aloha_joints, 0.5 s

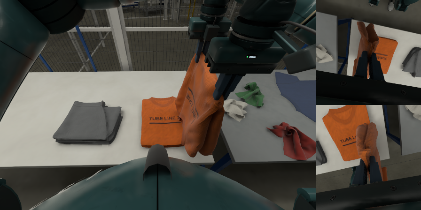R joints 101 29 -81 76 97 -105 -130, 528 -152 1207, 0 1 -100, -1 -100 -1, 8. L joints 117 -12 -87 79 117 -92 91, 323 -152 1221, 1 0 -100, 1 100 0, 6. Torso joints 496. Base. Head 0 48. Camera 107 0 1423, 67 0 -74, 0 -100 0
[2.050, -0.201, -1.526, 1.387, 2.037, -1.605, 1.596, 0.06, 1.769, 0.499, -1.419, 1.335, 1.688, -1.841, -2.265, 0.07, 0.496, 0.000, 0.000, 0.000, -0.002, 0.839]

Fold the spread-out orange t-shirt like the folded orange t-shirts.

[2.051, -0.201, -1.526, 1.388, 2.038, -1.604, 1.598, 0.04, 1.769, 0.499, -1.419, 1.334, 1.688, -1.841, -2.266, 0.06, 0.497, 0.002, 0.040, 0.000, -0.003, 0.839]
